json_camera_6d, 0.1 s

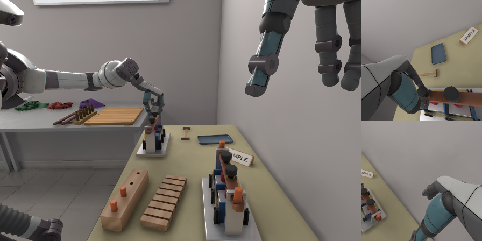R 153 -54 242, 2 95 33, 93 -14 35, 119, tips 21 -14 152, 30 130 154, 6 130 155. L -138 -46 1016, 1 94 34, -89 16 -42, 14, tips 22 -33 153, 23 -81 155, 9 -54 84. Base. Camera 461, -2 -95 -32
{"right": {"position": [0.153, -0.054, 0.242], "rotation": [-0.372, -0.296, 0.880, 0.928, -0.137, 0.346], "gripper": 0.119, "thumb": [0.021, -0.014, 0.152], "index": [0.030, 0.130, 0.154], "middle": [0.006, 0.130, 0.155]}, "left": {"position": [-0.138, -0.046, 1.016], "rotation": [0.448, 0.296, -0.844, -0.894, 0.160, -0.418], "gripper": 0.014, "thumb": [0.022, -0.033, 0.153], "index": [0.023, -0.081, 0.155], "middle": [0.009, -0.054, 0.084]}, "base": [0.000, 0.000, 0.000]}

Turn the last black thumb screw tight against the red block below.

{"right": {"position": [0.153, -0.053, 0.243], "rotation": [-0.372, -0.294, 0.880, 0.928, -0.136, 0.347], "gripper": 0.119, "thumb": [0.021, -0.014, 0.152], "index": [0.030, 0.130, 0.154], "middle": [0.006, 0.130, 0.155]}, "left": {"position": [-0.138, -0.047, 1.017], "rotation": [0.002, 0.327, -0.945, -1.000, 0.018, 0.004], "gripper": 0.000, "thumb": [0.023, -0.046, 0.150], "index": [0.025, -0.068, 0.152], "middle": [0.009, -0.054, 0.080]}, "base": [0.000, 0.000, 0.000]}
